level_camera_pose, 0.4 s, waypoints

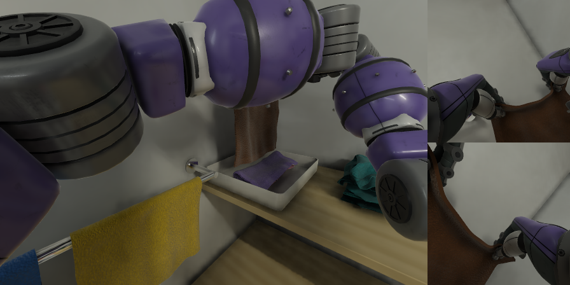R 196 -37 610, -19 56 80, -40 -79 46, 0, tips 15 39 127, 25 50 126, 9 52 128, -10 43 56. L 80 -38 476, -19 56 80, 39 79 -46, 0, tips 15 -39 126, 24 -52 126, 4 -50 126, -10 -43 56. Base. Head 0 15. Camera 1397, 0 26 97, 100 0 0
R549491403481556580460421546000t500500500i500500500m500500500r500500500 L520490369481556580539579454000t500500500i500500500m500500500r500500500 B500500500 E500500

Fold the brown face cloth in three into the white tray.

R548491404481556580460421546000t502527491i496489496m497486493r500499501 L519490370481556580539579454000t502477491i497509496m501511494 B501500500 E500501
